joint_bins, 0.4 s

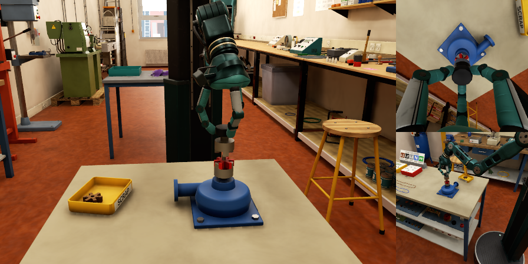R joints 42 39 81 18 -84 155, 511 -340 197, 0 0 -100, -97 23 0, 34, tips 0 -26 151, 23 13 152, -20 12 151. Torso joints 774. Base. Camera 1070 -798 403, -79 54 -29, 57 82 0

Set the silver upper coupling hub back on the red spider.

128 126 125 128 133 126 33 128 128 128 128 128 128 128 128 128 128 128 128 128
